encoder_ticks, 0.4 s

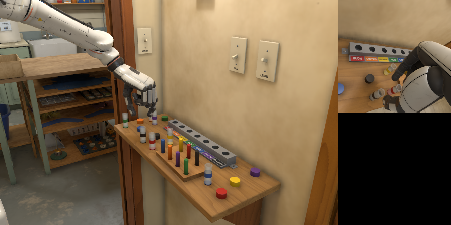R joints -15 22 96 -58 59 68, 703 68 132, 0 0 -100, 71 -70 0, 23, tips 21 35 176, 21 98 178, 9 62 106, -14 57 94, -31 56 85. Torso joints 483. Camera 161 -786 528, 58 73 -37, 78 -62 -1
1875,2295,3135,1390,2716,2823,23,21,35,176,21,98,178,9,62,106,-14,57,94,-31,56,85,483

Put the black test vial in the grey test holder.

1857,2355,3098,1346,2803,2931,24,22,35,177,21,98,178,8,62,106,-14,57,94,-30,56,85,483
